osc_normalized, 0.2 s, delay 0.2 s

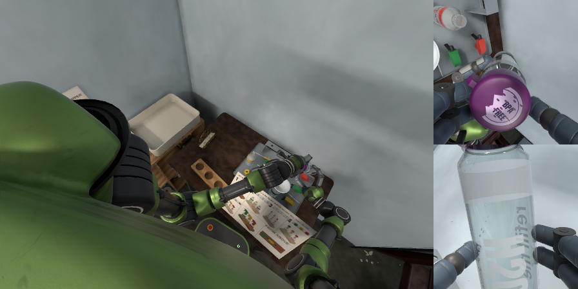R 586 -202 291, 78 56 27, 28 -70 65, 49, tips 0 -33 145, 12 32 146, -12 33 146. L 535 -153 372, 55 -44 -71, 65 -32 69, 42, tips 0 26 144, 12 -35 146, -12 -31 146. Base. Camera 92 33 1043, 45 26 -86, 50 -87 0

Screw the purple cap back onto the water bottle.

[0.000, 0.000, 0.000, 0.000, 0.000, 0.000, 0.46, 0.000, 0.000, 0.000, 0.000, 0.000, 0.000, 0.000, 0.000, 0.000, 0.001, 0.004, 0.007, -0.005, 0.005, 0.006, 0.23, 0.000, 0.018, -0.001, 0.000, -0.022, 0.002, 0.000, -0.016, 0.001, 0.000, 0.000, 0.000]
